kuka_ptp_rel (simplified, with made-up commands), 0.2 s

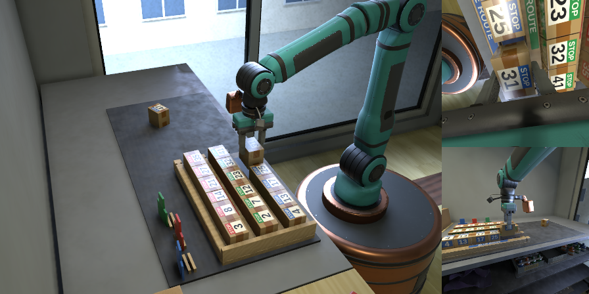R joints -28 -5 112 1 73 99, 530 252 116, 0 0 -100, 95 32 0, 49. Camera 676 1324 852, -4 -83 -56, -100 5 0

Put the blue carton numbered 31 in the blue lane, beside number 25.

PTP_REL {A1 0.13, A2 0.17, A3 0.40, A4 0.28, A5 -0.48, A6 0.04}
GRIP(46.7)
